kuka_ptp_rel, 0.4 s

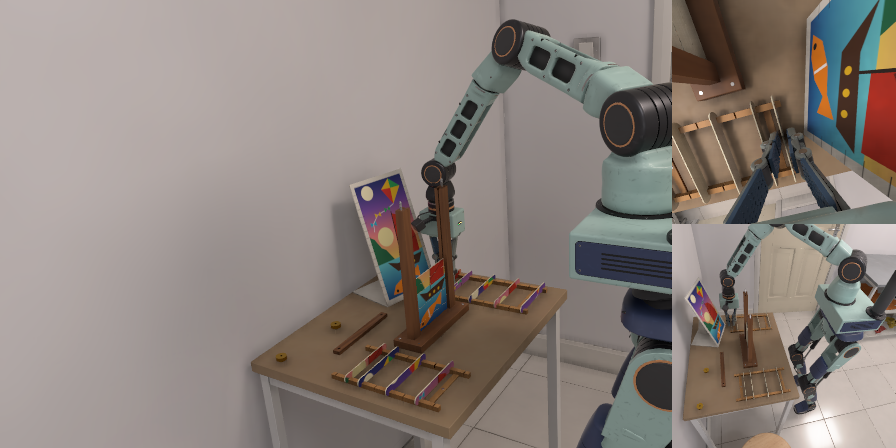R joints 36 67 21 87 -36 33 -86, 533 -192 28, 0 0 -100, 100 1 0, 14. Torso joints 419. Base. Camera -227 1105 703, 61 -72 -32, -78 -61 -12

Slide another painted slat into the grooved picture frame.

GRIP(0.0)
